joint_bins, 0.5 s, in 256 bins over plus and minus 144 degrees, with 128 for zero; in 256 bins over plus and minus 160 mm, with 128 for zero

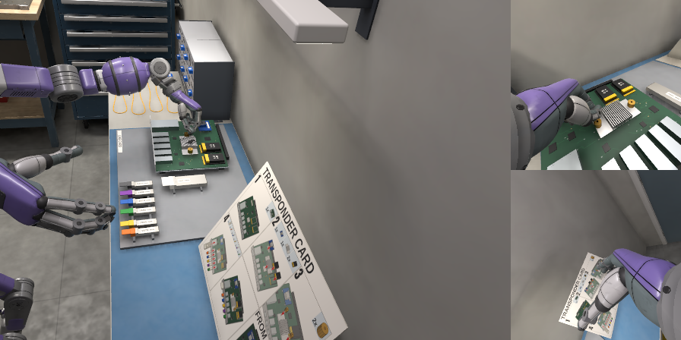R joints 38 75 41 139 -115 95 -42, 421 -356 414, 86 43 -27, 35 -89 -30, 96, tips 15 -12 123, 21 106 124, 4 106 125, -13 107 122. L joints 84 35 -29 44 79 -70 -17, 663 296 56, -10 -44 -89, -97 23 -1, 0, tips 27 -60 114, 17 -52 121, 7 -44 72, -10 -41 63. Torso joints 439. Base. Camera 487 -845 815, 28 74 -61, 96 -27 11

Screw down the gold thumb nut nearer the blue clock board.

128 128 128 128 128 128 128 255 128 128 128 128 128 128 128 128 128 128 128 128 128 128 128 128 128 128 128 36 127 150 132 125 114 133 128 128 130 128 128 130 128 128 128 128
